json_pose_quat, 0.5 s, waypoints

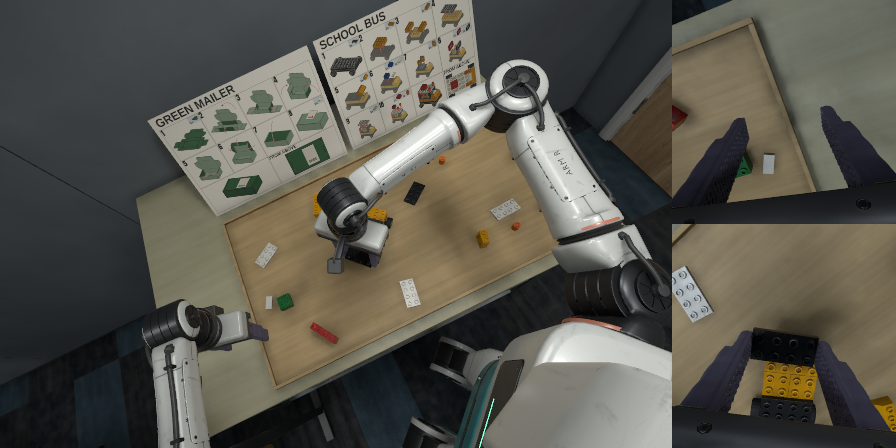R 438 -207 96, 0 1 -100, 100 6 0, 63. L 587 61 93, 0 0 -100, 78 63 0, 73. Base. Camera 270 -27 811, 32 -29 -90, -88 -43 -17
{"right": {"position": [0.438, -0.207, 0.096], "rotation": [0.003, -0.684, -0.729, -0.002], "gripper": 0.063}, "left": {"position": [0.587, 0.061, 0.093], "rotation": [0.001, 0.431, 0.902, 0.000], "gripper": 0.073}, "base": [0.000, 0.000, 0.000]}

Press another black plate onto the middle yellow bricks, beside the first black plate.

{"right": {"position": [0.457, -0.263, 0.095], "rotation": [-0.003, -0.675, -0.738, 0.001], "gripper": 0.053}, "left": {"position": [0.587, 0.061, 0.094], "rotation": [0.000, 0.431, 0.902, 0.000]}}
